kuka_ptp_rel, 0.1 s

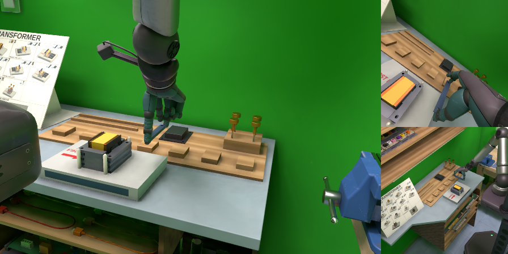R joints 50 44 35 121 -14 -9 -20, 490 -66 110, -1 10 -99, 99 12 1, 96, tips 13 2 126, 22 118 118, 3 108 125, -10 40 66, -21 39 60. Torso joints 829. Base. Camera -103 -341 361, 89 29 -34, 33 -94 6

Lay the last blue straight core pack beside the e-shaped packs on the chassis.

PTP_REL {A1 -1.64, A2 -0.36, A3 -0.85, A4 2.38, A5 1.05, A6 -2.48, A7 0.14}
GRIP(81.4)
